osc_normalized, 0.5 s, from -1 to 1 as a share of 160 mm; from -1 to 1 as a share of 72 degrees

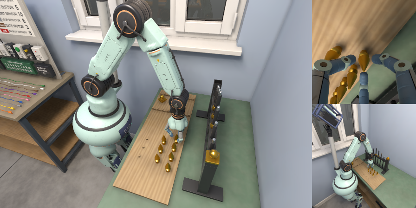R 383 -13 71, -1 0 -100, 100 4 -1, 35, tips 0 -26 146, 23 12 147, -22 13 146. Base. Camera 488 -555 787, -27 70 -67, 95 32 -5

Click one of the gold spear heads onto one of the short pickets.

[0.000, -0.001, -0.153, 0.000, 0.000, 0.000, 0.50, 0.000, 0.000, 0.000, 0.000, 0.000, 0.000, 0.000, 0.000, 0.000, 0.000, 0.000, 0.000]
